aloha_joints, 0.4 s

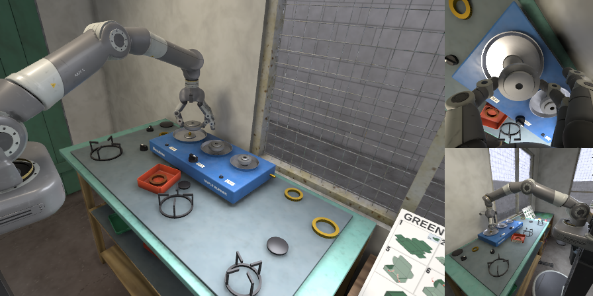R joints -25 61 -11 51 -14 81 32, 752 256 1023, 1 -1 -100, 79 -62 1, 76, tips 0 -51 176, 30 94 176, 0 49 178, -30 94 177. Torso joints 867. Base. Camera 125 -688 1515, 57 66 -48, 77 -63 5
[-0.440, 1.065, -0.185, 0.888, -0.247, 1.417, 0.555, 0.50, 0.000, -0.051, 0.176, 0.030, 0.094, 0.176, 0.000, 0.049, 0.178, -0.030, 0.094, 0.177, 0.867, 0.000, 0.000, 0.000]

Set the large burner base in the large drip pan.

[-0.464, 1.119, -0.181, 0.837, -0.240, 1.409, 0.589, 0.40, 0.000, -0.037, 0.174, 0.030, 0.094, 0.176, 0.000, 0.028, 0.175, -0.030, 0.094, 0.177, 0.867, 0.000, 0.000, 0.000]
